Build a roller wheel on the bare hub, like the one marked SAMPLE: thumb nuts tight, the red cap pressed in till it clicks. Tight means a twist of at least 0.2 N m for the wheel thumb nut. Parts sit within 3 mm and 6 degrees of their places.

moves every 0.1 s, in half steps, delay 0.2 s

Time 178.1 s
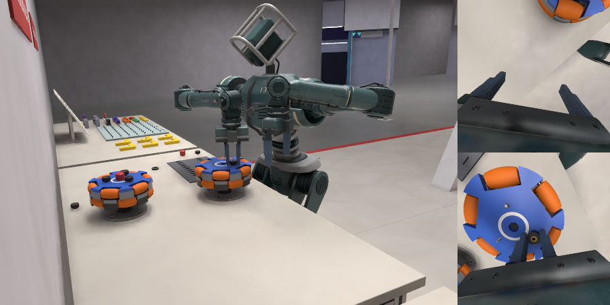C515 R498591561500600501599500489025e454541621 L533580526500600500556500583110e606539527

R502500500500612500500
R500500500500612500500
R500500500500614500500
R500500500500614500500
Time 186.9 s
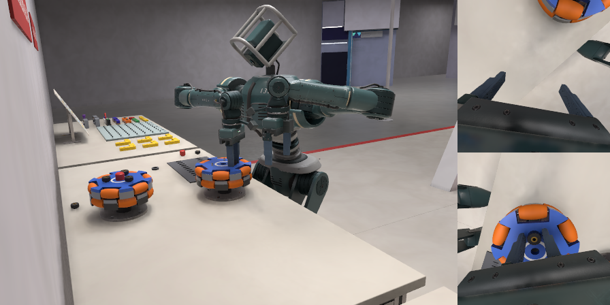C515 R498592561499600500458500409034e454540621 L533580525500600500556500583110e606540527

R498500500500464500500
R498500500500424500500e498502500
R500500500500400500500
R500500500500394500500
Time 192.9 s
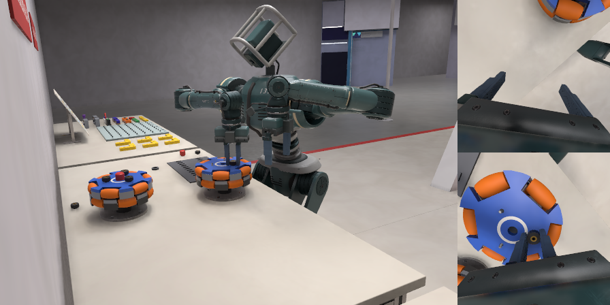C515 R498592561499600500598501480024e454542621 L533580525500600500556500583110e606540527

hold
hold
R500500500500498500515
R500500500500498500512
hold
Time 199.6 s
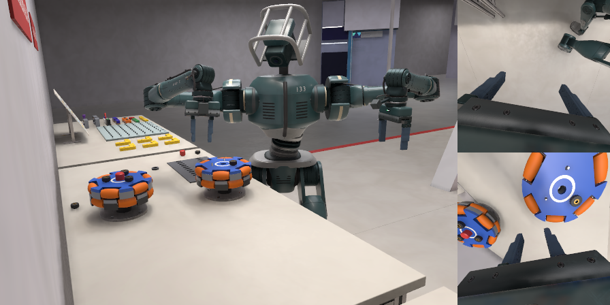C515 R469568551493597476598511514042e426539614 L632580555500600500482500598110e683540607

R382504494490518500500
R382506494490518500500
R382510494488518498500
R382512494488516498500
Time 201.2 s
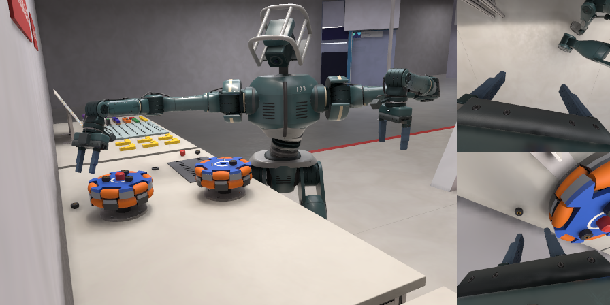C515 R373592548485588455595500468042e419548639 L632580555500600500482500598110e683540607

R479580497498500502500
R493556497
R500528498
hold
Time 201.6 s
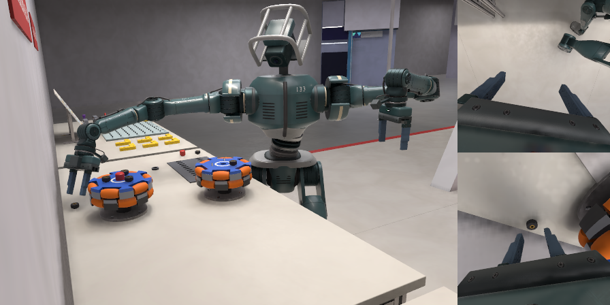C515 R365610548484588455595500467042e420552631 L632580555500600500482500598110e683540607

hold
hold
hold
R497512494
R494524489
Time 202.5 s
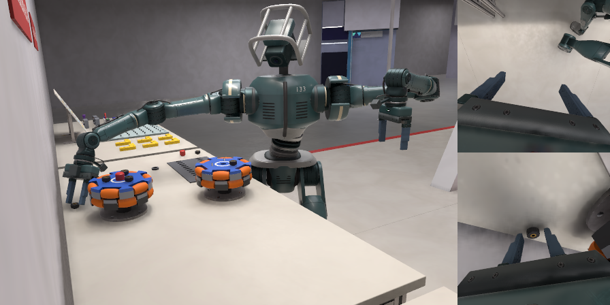C515 R364617546484588455595500468042e421554627 L632580555500600500482500598110e683540607

hold
R498500502500500500460
R498500502500500500460
R500500500500500500460
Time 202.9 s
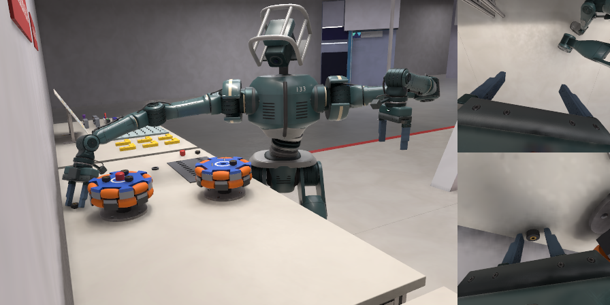C515 R364618545484588455595500468042e422556625 L632580555500600500482500598110e683540607

R500500500500500500467
hold
hold
hold
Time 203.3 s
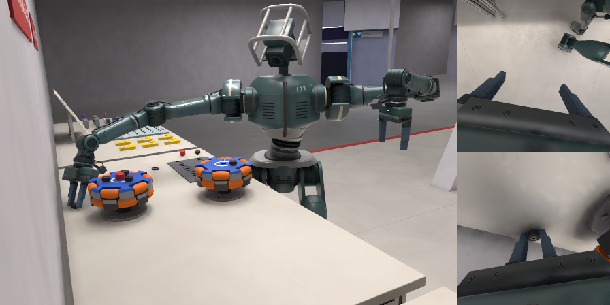C515 R364618545484588455595500468025e422556625 L632580555500600500482500598110e683540607

hold
R500482500
R502460500502498500500
R512430502507488503500
R525410504511474506500
R540402512518460511500
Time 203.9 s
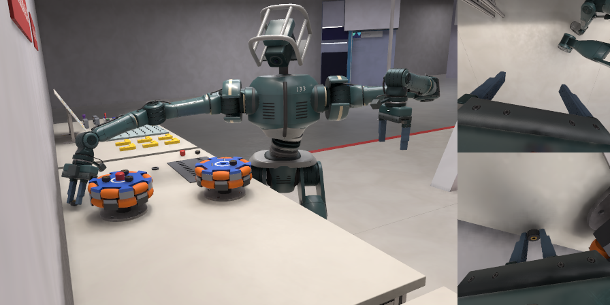C515 R363615545485588455595500468025e422554625 L632580555500600500482500598110e683540607

R557408515524446512500
R574420519528438512500
R589434523528434510500
R599448525528430508500
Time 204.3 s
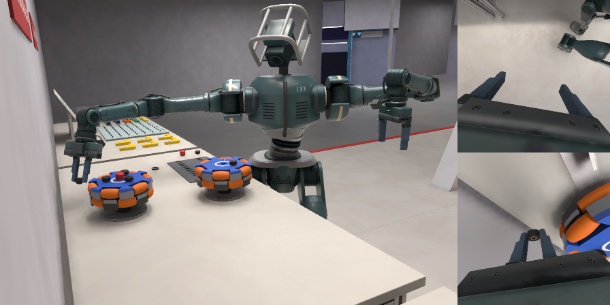C515 R372595548489592462599510495025e420548630 L632580555500600500482500598110e683540607

R606458528527426504500
R610468527524424500500
R614474529524422498500e500488502 Le500500502
R614482531521420495500
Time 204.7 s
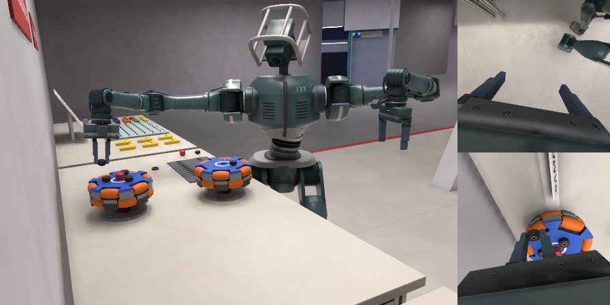C515 R391583553498597478588512546025e420546633 L632580555500600500482500598110e683540607

R616486530521420491500
R616494530518420487500
R618498530516420483500
R618500530513422480500
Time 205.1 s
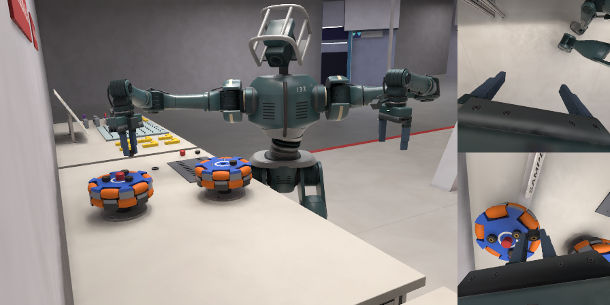C515 R415578559508600495549501587025e420544633 L632580555500600500482500598110e683540607

R618502530513422478500
R616506530510424476500
R616508530508428472500e506496475
R616510528505432469500
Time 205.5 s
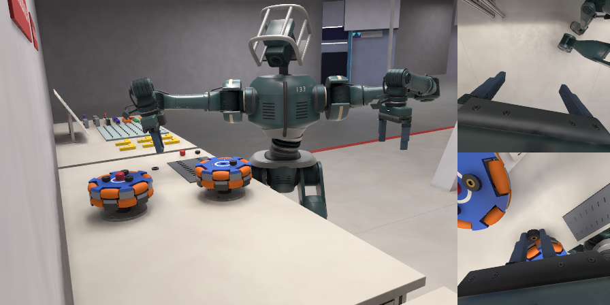C515 R439578565518598512494489599025e420545630 L632580555500600500482500598110e683540607

R616512528505436469500
R616516528503440469500
R616518528501448469500
R610522527503468479500
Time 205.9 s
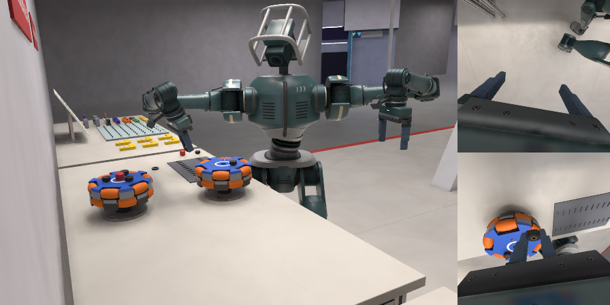C515 R463580571526593527445491583025e422545625 L632580555500600500482500598110e683540607

R599524523e513500466
R572522517501498496500
R544516509
R521510505
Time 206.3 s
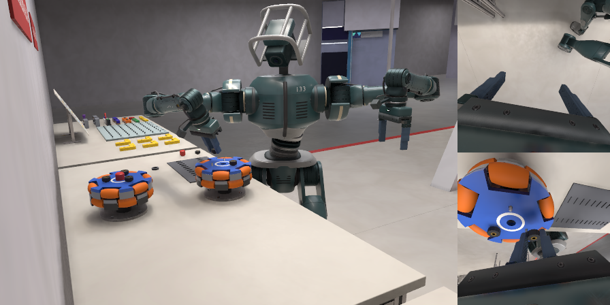C515 R485584576530589535425499566025e424546617 L632580555500600500482500598110e683540607

hold
hold
hold
hold
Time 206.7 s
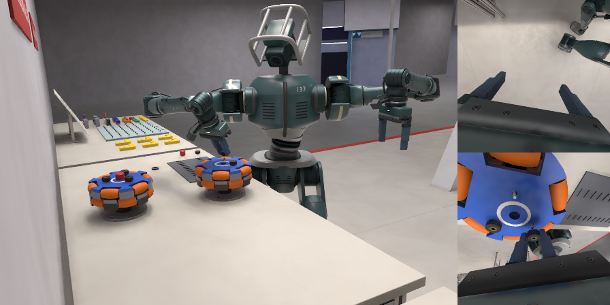C515 R491586578531588535425500566025e425546615 L632580555500600500482500598110e683540607

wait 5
R500502498
hold
R500504498
R500508498
R500510500
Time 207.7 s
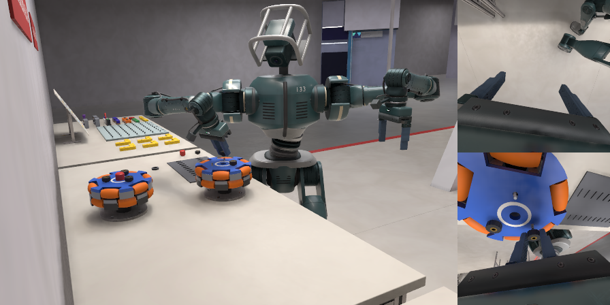C515 R491587578531588536425500566025e425546615 L632580555500600500482500598110e683540607

R500510500
R500510500
R500510500
R500510500
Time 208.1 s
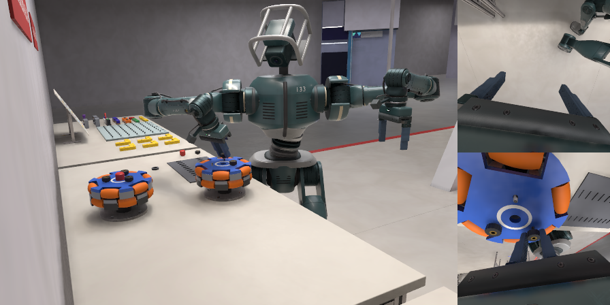C515 R491589577531588536425500566025e425547615 L632580555500600500482500598110e683540607

R500508500
hold
R500504498
hold
R500500500
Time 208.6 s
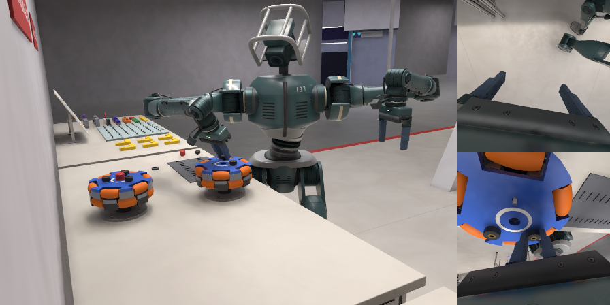C515 R491590578531588536425500566025e425547615 L632580555500600500482500598110e683540607

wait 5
R500500498500500500514
R500500498500500502511
hold
hold
R500500500498498500500
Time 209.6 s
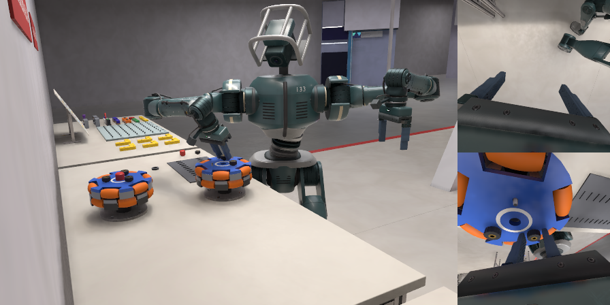C515 R491590577531588536425499566036e425548615 L632580555500600500482500598110e683540607

R500500500496492501500
R500500500494486503500
R500502500493478505500
R500502500489472508500
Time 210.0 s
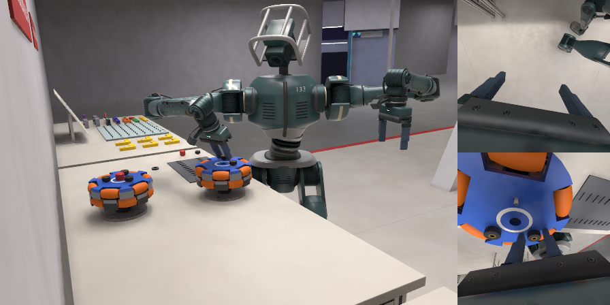C515 R491590577529589535423500564036e425547614 L632580555500600500482500598110e683540607

R500500500487470508500
R500500500487470508500
R500502500487470506500
R500502500486470504500
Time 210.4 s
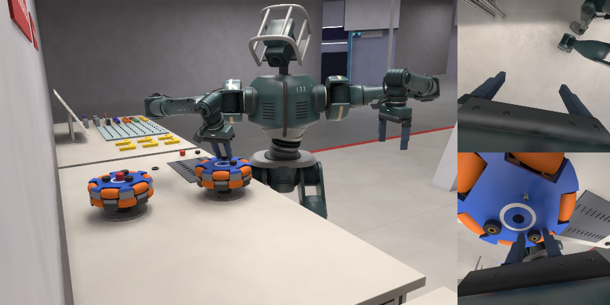C515 R491590577518592533413500549036e427547611 L632580555500600500482500598110e683540607

R498502500486470504500
R498502500486470504500
R500502500486468504500
R502500500486468502500
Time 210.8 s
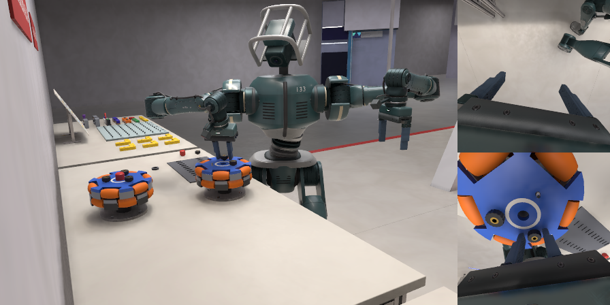C515 R490591577508596527404500528036e428546609 L632580555500600500482500598110e683540607

R500500500484468500500e499494504
R500502500484468500500
R500502500486468500500
R500500498486470498500
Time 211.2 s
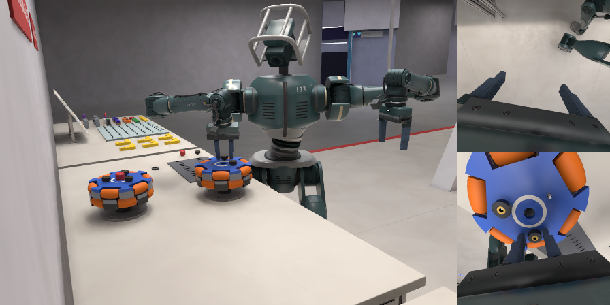C515 R491591577500598517400500505036e428546608 L632580555500600500482500598110e683540607

R500500498485470496500
R500502500485470496500
R502502500488474498500
R502502500491480497500
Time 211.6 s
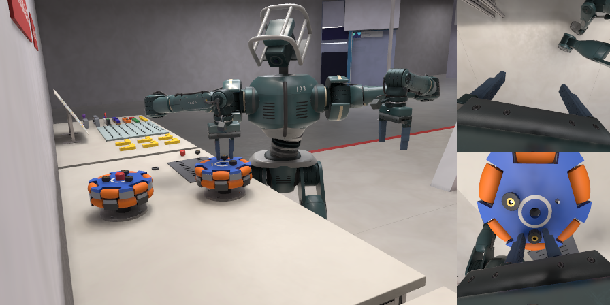C515 R491591577499600506402500482036e427546611 L632580555500600500482500598110e683540607

R500500500
hold
R500500500500500500500
hold
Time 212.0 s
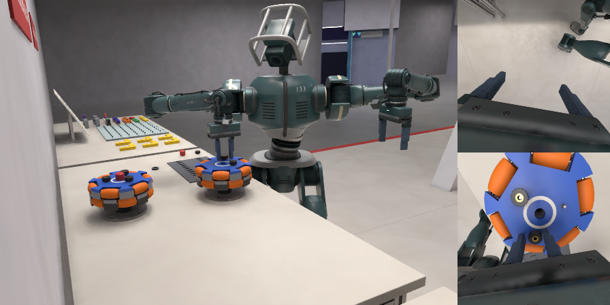C515 R491591577500600500405500468036e426546613 L632580555500600500482500598110e683540607

R500500500500500500465
hold
hold
hold
hold
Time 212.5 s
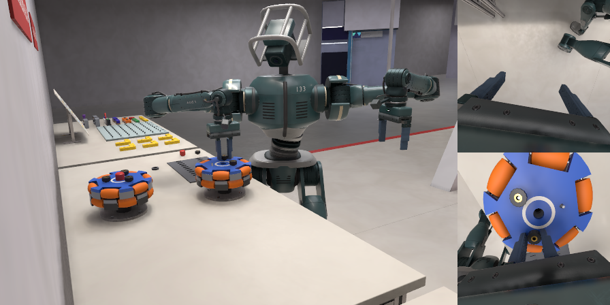C515 R490591577500600499405499468025e426546613 L631580555500600500482500598110e683540607

hold
R504500501500510500500
R504500501500546500500
R504500501500584500500e500492500
R504500501500602500500
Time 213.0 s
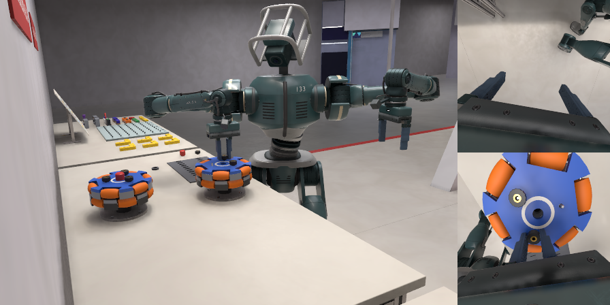C515 R490591577499600499404499470025e426546613 L631580555500600500482500598110e683540607

R504500501502606500500
R505500503502606500500
R505500503502608500500
R505500503502608500500e504490497
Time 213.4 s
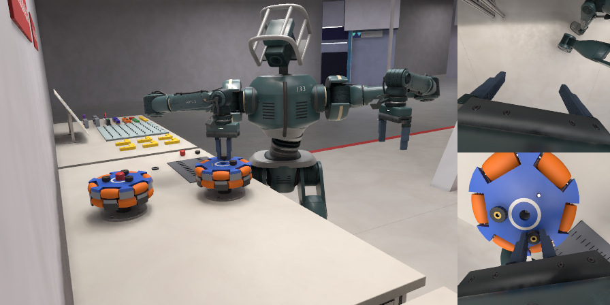C515 R490591577499600499407500536025e425545613 L631580555500600500482500598110e683540607

R505500503502606502500
R505500503502606500500
R505500503502606500500
R505500503504606499500
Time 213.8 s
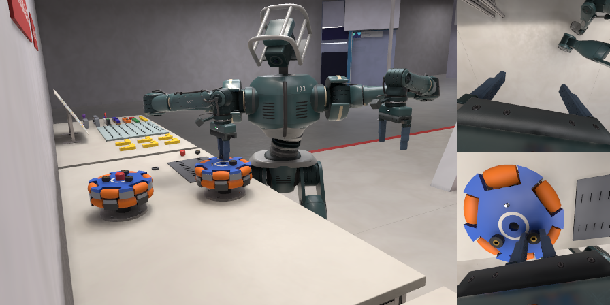C515 R490591577499600499459500591025e425544614 L631580555500600500482500598110e683540607

R505500503504608499500
R505500503502608500500e500492500
R505500503502606500500
R505500503504606497500
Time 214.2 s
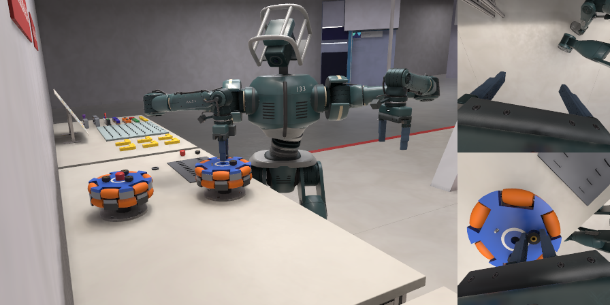C515 R490591577499600499535501594025e425545614 L631580555500600500482500598110e683540607

R505500503502606498500
R505500503502606500500
R505500503502608498500e500494502
R507500503502608498500
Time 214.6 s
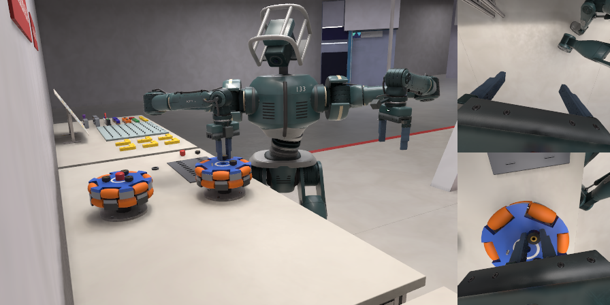C515 R490591577499600499590501543025e425544614 L631580555500600500482500598110e683540607

R507500503502606500500
R507500503502606498500
R507500503502606498500e500494502
R505500503502606498500
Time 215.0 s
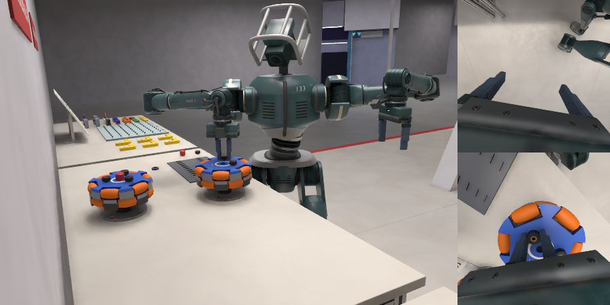C515 R490591577500600500594500467025e425543614 L631580555500600500482500598110e683539607

R507500503502606498500
R507500503502608498500
R506500501502598498500
R506500501502560498500
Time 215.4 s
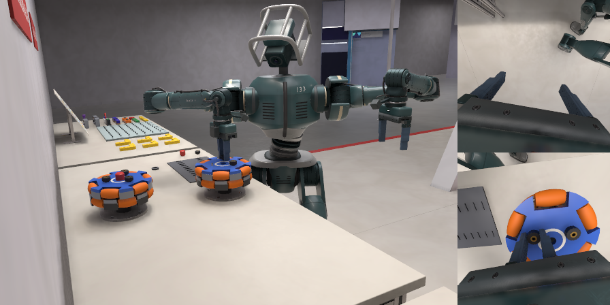C515 R490591577500600499545499411025e425542614 L631580555500600500482500598110e683540607

hold
hold
R502500500500500500500
hold
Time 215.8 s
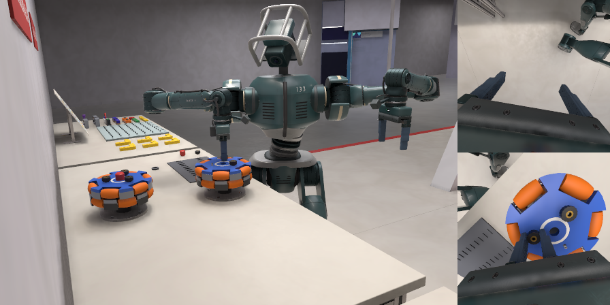C515 R490591577500600499501499400025e425542614 L631580555500600500482500598110e683540607

hold
hold
hold
R500500500
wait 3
R500500500500500500514
R500500500500500500510
hold
hold
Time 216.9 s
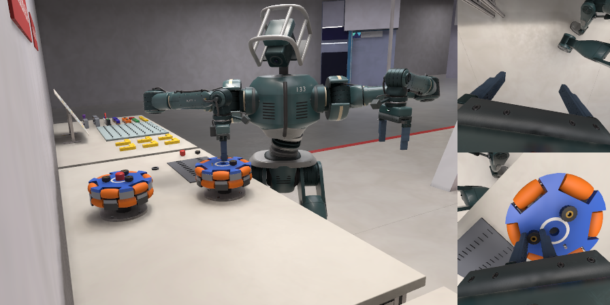C515 R490591577500600499501499400029e425542614 L632580555500600500482500598110e683540607

R502500500502486498500
R504500501502446498500
R505500503500408498500
R502500502498390500500
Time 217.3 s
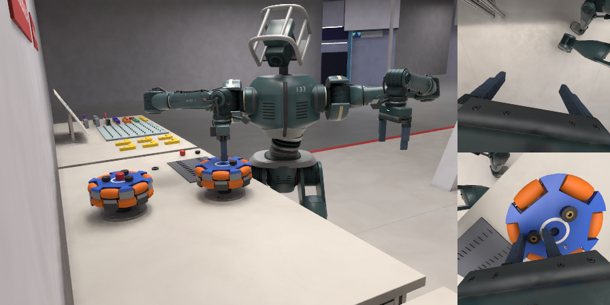C515 R490591577500600499504499400035e425542614 L632580555500600500482500598110e683540607

R500500500498388500500
R500500500500386500500e502496498
R500500500500386500500
R500500500500388498500
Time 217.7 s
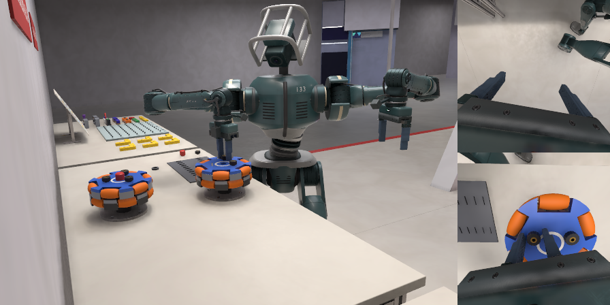C515 R491591577500600499570499429035e425544614 L632580555500600500482500598110e683540607

R500500500500388498500
R500500500500388500500
R500500500498386500500
R500500500500386500500e500498498
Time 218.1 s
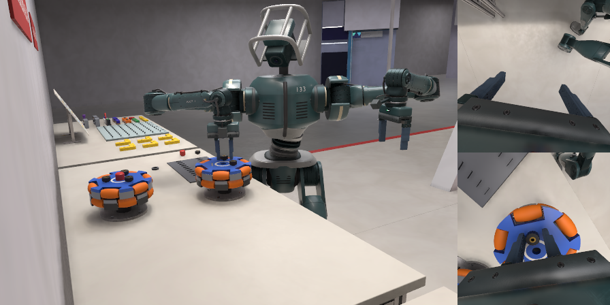C515 R491591577501600500600499504035e425544614 L632580555500600500482500598110e683540607

R498500500500388500500
R500500500500388498500
R500500500500386498500
R500500500498386500500
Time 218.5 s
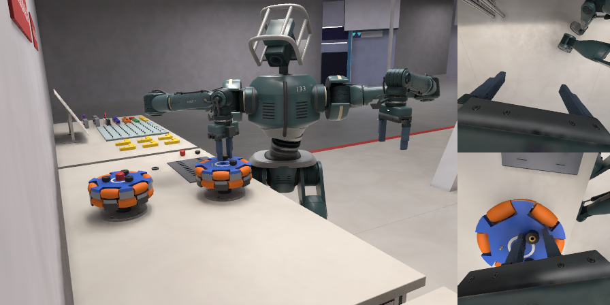C515 R491591577500600501565500576035e426544613 L632580555500600500482500598110e683539607

R500500500498388500500e500496500
R500500500498388500500
R500500500500388498500
R500500500500386498500
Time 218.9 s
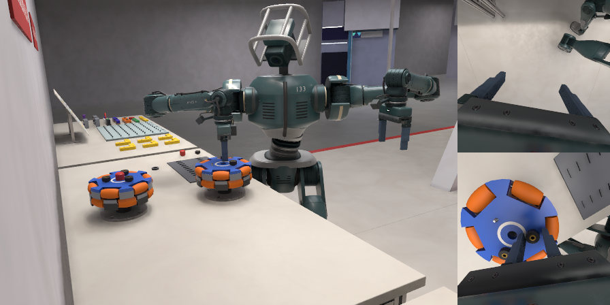C515 R491592577499600500488500599035e426545613 L632580555500600500482500598110e683540607

R500500500500386500500
R500500500498388500500
R500500500498388498500e499498504
R500500500500388498500
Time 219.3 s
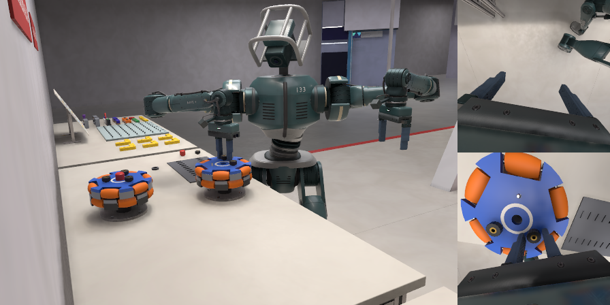C515 R491591577499600500418499558035e426546613 L632580555500600500482500598110e683540607

R500500500500386500500
R500502500500386500500
R500500498498400498500
R500500500498442498500
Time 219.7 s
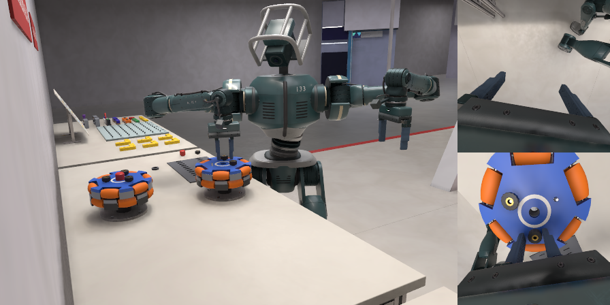C515 R491591577500600500402500479035e426547613 L632580555500600500482500598110e683539607

hold
hold
R500500500500500500466
hold
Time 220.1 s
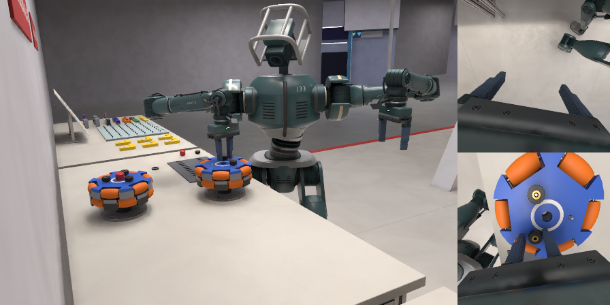C515 R491592577500600499422499437035e425548613 L632580555500600500482500598110e683539607

hold
R505500503502500500500
R505500503502502500500
R505500503502534500500e500492500
